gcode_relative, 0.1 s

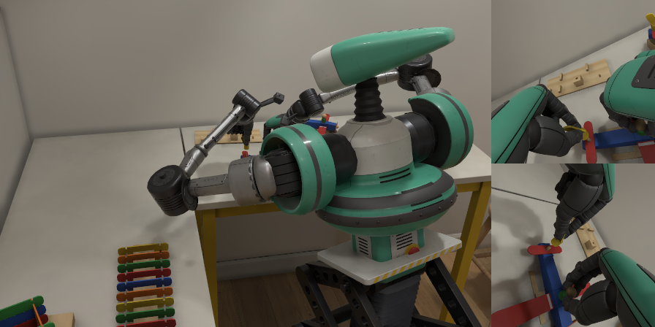R 513 0 62, 11 -3 -99, 92 38 9, 4, tips 15 36 123, 24 55 125, 6 54 125, -10 43 56, -22 42 50. L 548 84 92, 7 -17 -98, -99 11 -9, 0, tips 15 -41 124, 17 -52 126, 7 -45 62, -10 -43 56, -22 -42 51. Base. Camera -713 762 828, 76 -41 -50, -47 -88 1

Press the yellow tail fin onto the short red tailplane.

T1 G91 G1 X-0.1 Y-0.4 Z-2.2 A0.0 B0.0 C0.0 S0.0
